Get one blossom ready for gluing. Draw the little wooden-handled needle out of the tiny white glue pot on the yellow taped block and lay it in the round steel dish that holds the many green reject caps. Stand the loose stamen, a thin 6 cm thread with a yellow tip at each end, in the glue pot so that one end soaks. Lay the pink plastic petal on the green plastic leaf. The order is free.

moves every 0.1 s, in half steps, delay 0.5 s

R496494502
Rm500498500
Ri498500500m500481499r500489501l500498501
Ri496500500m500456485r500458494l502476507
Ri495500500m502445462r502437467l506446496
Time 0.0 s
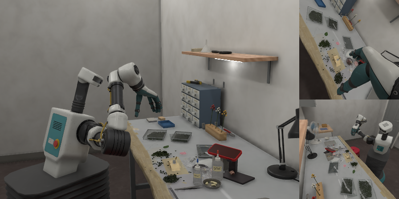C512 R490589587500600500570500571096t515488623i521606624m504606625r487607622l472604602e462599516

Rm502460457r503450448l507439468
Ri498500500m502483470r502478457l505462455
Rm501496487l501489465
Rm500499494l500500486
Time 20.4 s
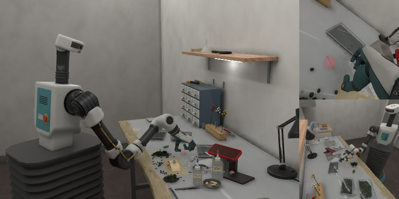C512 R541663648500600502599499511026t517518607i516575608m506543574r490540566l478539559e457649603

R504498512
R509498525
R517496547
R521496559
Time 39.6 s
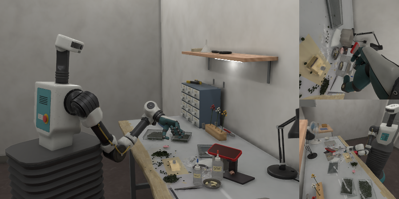C512 R525636622507564424600500509028t516517607i516577607m507544574r490540566l479539560e447647617

hold
hold
hold
hold
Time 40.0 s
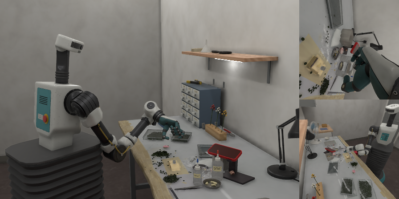C512 R525636622507564424600500509028t516517607i516577607m507544574r490540566l479539560e447647617

done
